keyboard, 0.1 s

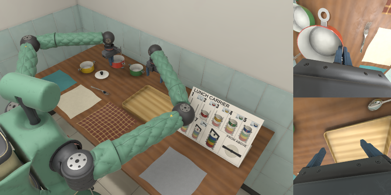R 49 982 1272, 0 100 0, 75 0 -67, 110. L -266 974 1433, 0 100 0, -70 0 -71, 4. Base. Camera 1931, 0 68 74, 100 1 0

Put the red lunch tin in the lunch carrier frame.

L> a9 r9 w13 q1 x4
